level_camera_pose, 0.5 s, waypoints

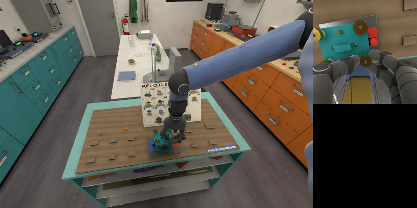R 86 625 407, 0 100 1, 100 0 -6, 15, tips 0 -21 177, 15 17 178, -15 16 179. Base. Head -4 42. Camera 754, 0 67 74, 100 0 0
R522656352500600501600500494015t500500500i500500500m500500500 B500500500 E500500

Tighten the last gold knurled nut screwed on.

R522656352500600501557500418000t500530485i500479491m500480490 E499500
